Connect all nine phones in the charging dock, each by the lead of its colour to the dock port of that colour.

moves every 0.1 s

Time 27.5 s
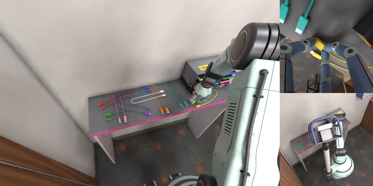C550 R588663374497600505588500547013t500467646i505500644m494500644e567539314 E485550

Ri491500496m510498494
Rt500501500i495502498m506501498
Ri496502499m504502499
Ri497502499m504502499
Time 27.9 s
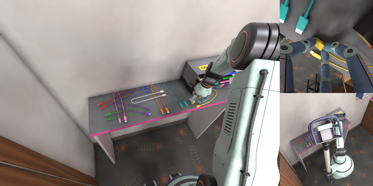C550 R588663374497600505588500547013t500468646i506500644m494500644e567539314 E485550

Ri494502498m507502497
Ri491503496m510502496
Rt500508503i488502495m512502494
Ri491501496m510500496
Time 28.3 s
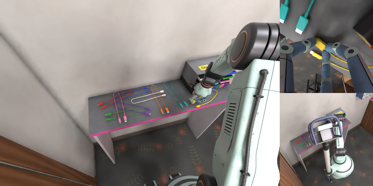C550 R588663374497600505588500547012t500470647i505503644m495503645e567539314 E485550

Rt500510502i495499498m505498498
Rt500513500i496498498m504498498
Rt500514499i495497497m505496497
Rt500517497i492494495m508494494
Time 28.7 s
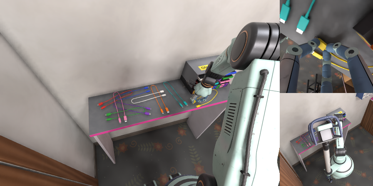C550 R588663374497600504588500547009t500477651i506505645m494505645e567539314 E485550

Rt500522492i489491492m510491492
Rt500527487i488489490m512488490
Rt500528486i488488490m511487490
Rt500528486i489486490m510485490
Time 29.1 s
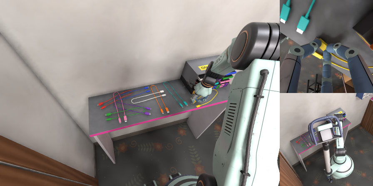C550 R588662374497600504588501547008t500480651i505505645m494505645e567539314 E485550

hold
hold
R501497500
R501492500
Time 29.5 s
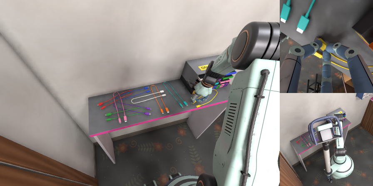C550 R588661374497600504588501547003t500486649i505504645m494504645e567539314 E485550

R500489500
R500490500
R500493500
R500497500
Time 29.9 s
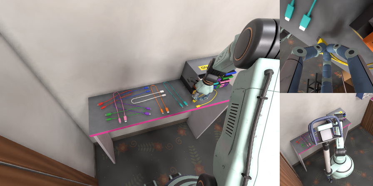C550 R588658374497600505588500547001t500491646i505506646m494506646e566537312 E485550

hold
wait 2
Rm508488493
Ri492489493
hold
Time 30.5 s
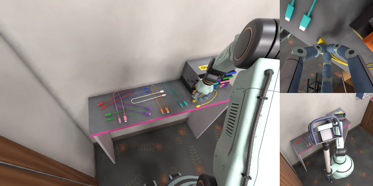C550 R588658374497600505588500547001t500492646i505506646m494506646e566537312 E485550

hold
hold
hold
hold
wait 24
